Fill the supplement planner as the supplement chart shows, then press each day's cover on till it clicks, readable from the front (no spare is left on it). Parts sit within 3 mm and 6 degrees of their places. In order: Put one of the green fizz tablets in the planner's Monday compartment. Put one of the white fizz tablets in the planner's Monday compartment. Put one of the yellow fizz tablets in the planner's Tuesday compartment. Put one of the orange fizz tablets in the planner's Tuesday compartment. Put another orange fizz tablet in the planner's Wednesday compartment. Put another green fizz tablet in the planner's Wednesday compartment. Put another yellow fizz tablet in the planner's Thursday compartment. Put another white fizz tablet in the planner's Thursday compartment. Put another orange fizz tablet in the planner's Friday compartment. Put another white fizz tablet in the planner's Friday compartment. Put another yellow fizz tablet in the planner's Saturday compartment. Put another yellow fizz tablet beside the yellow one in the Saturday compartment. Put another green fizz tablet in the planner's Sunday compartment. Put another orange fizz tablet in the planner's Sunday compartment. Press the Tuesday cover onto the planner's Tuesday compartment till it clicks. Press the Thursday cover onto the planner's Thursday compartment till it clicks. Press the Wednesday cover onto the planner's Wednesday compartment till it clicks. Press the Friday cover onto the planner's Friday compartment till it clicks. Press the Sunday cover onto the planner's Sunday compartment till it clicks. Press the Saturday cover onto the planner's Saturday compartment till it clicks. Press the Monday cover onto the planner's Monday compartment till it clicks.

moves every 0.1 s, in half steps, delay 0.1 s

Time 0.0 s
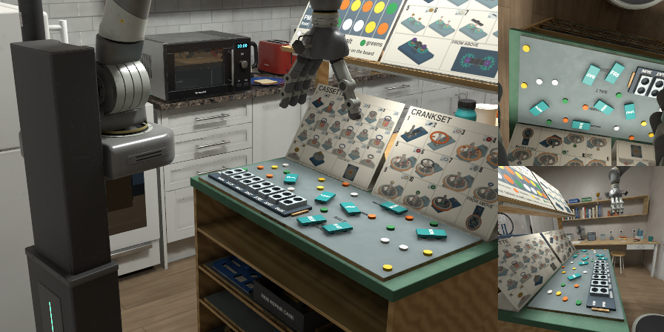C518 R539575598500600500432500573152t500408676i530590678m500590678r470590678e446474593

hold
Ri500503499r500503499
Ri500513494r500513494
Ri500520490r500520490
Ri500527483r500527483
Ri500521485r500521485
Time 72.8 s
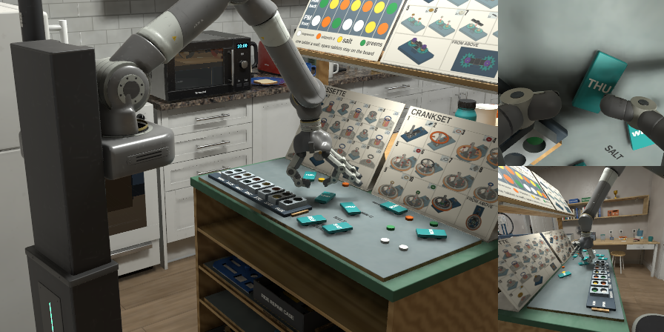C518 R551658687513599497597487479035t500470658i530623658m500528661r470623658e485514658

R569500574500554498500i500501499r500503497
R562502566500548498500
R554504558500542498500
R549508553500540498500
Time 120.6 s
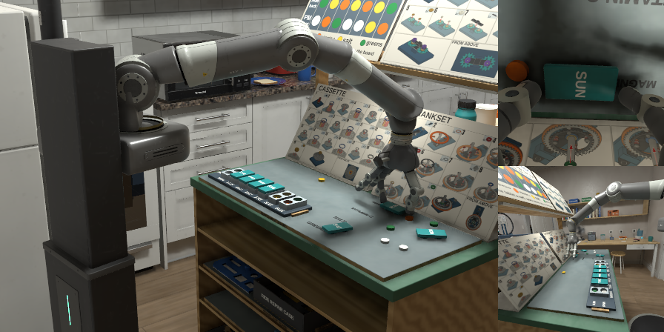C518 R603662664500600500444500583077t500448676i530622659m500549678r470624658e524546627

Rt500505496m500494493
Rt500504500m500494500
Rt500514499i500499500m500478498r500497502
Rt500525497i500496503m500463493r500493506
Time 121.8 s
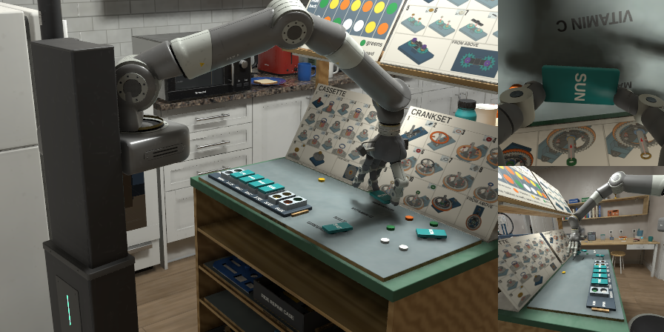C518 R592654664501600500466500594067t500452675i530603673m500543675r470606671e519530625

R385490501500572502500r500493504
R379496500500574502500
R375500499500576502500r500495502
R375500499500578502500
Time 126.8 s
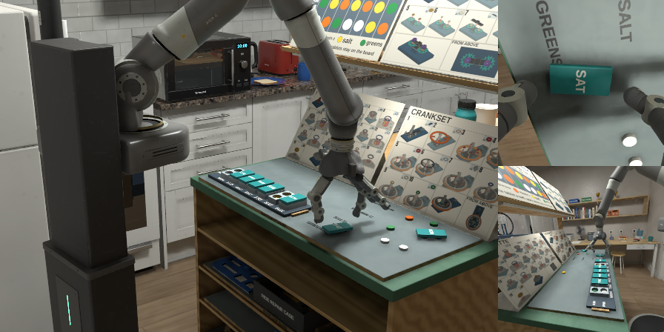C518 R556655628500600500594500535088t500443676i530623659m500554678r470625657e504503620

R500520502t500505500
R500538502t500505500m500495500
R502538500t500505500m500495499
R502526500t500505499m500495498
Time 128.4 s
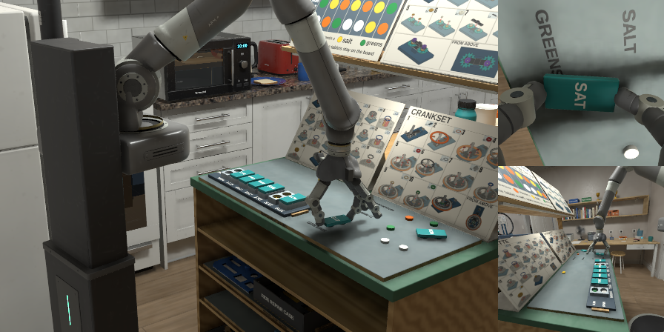C518 R554658632500600500593500537067t500453675i530607671m500543675r470609670e504504622

R429476600498486500500r500494503
R426490604498486501500r500495503
R427498606500484502500i500497501r500494503
R426500604502484500500
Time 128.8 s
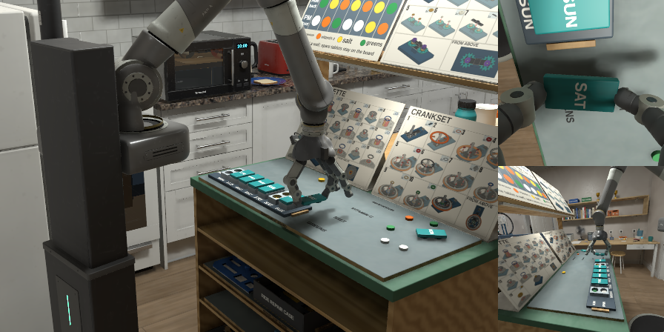C518 R539652653501600500589500546067t500453674i530600674m500543675r470602673e494496635

R430500596502486500500i500497501r500497501
R445500575500490502500i500496501r500497501
R466500549500494502500
R484500523
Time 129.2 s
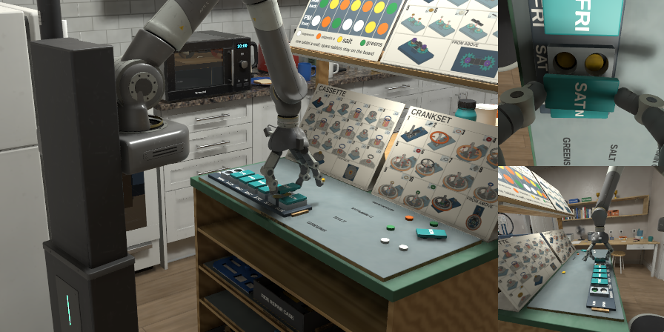C518 R524652674500600500583500555067t500453674i530596676m500543675r470596676e487495648

hold
hold
hold
R500510500500498502500
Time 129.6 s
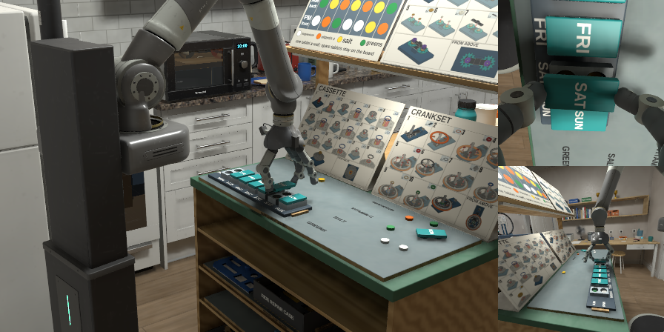C518 R522652677500600500583500556067t500453674i530594676m500543675r470595676e486495649

R500520500497498503500
R500520500
R500516500
R500512500
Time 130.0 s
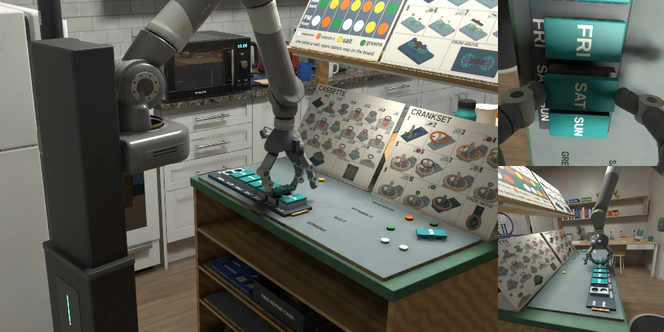C518 R522655677498600499582502557067t500453674i530594676m500543675r470595676e488497651

R500510500
R500512500
R500516500
R500518500
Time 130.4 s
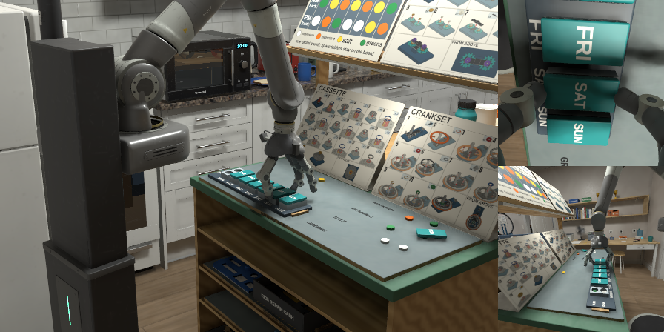C518 R522658677498600499582502557067t500453674i530594676m500543675r470595676e489499652

R500522500
hold
hold
R498506500
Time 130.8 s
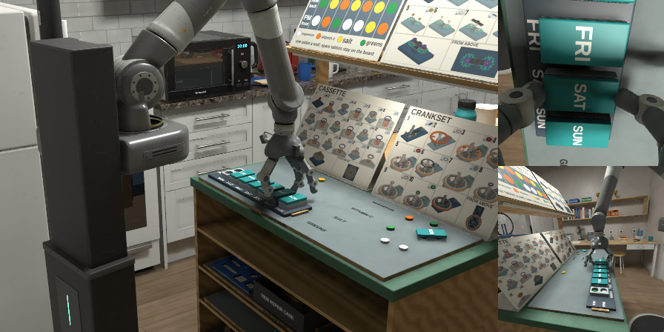C518 R522658677499600499582502557067t500453674i530594676m500543674r470595676e490500652

R498496500
R498496500
hold
hold
Rt500515497m500478495
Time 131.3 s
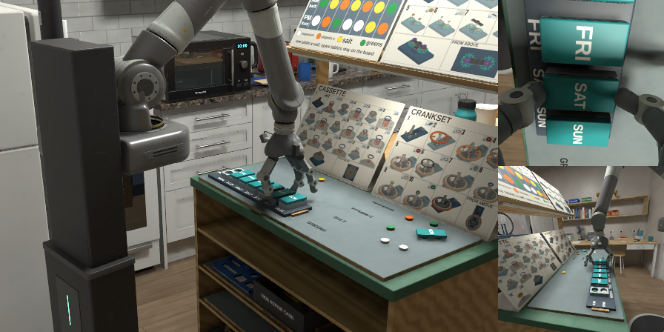C518 R522658677499600499582502557067t500453674i530594676m500543675r470595676e489499652

Rt500499500m500499500
R500484500t500498502m500501503
R500468500t500497502m500502503
R510462494500502500500t500496501m500502502
R525470483500506500500t500492501i500513494m500508501r500513493
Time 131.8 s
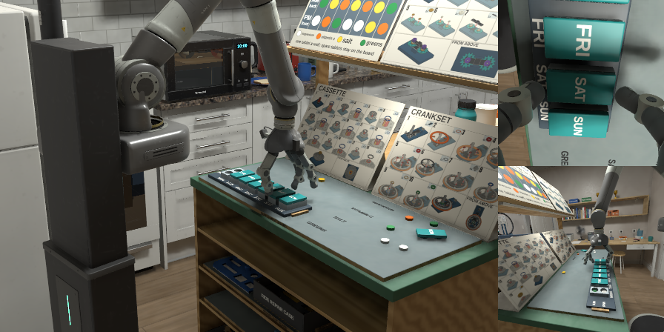C518 R522653677499600499582502556072t500451675i530594676m500546678r470595676e488497651

R555484466500512500500i500520489m500508500r500517491
R579496451500518500500t500495500r500516490
R594500442500520500500i500515489m500503500r500516489
R599500439500522500500i500511492r500513490
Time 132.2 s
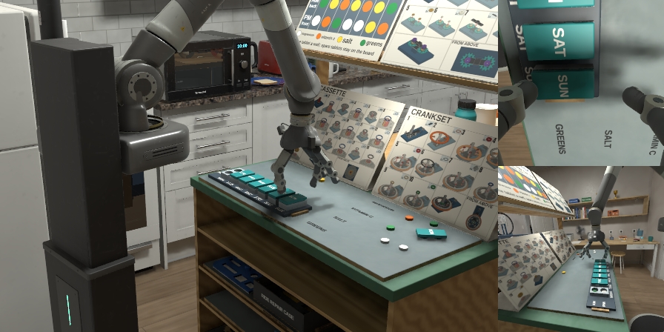C518 R536650668499600499588502547087t500443676i530613666m500554678r470612667e490496645

R599500439500522500500i500509494m500501500r500509493
R599500439500522498500i500505496r500503497
R599500439500522498500i500502498r500503497
R599500439500522498500i500502498
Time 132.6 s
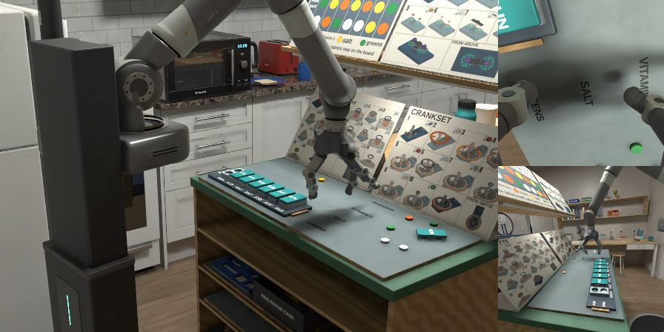C518 R558650655498600499595502532088t500443676i530622659m500555678r470622659e499502638

R599500439500522498500r500504496
R599500439500522498500e541546465
R599500439500522498500
R599500439500522498500r500503497
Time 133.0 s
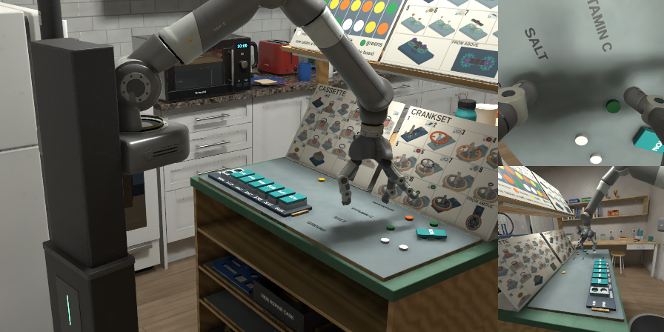C518 R580650641498600500599502515088t500443676i530623659m500555678r470622660e509512631

R599500439500522498500
R599502439499522498500
R594506442499520496500
R587512447501518496500r500503497
